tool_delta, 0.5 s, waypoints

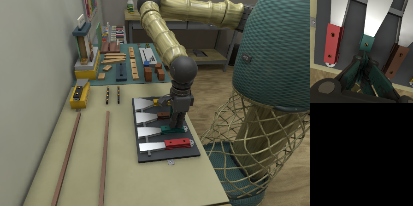R 103 471 516, 1 100 0, -16 0 99, 0. Base. Camera 523, 2 59 81, 100 -4 0

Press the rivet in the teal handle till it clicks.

R525528488500501500524 B500500500
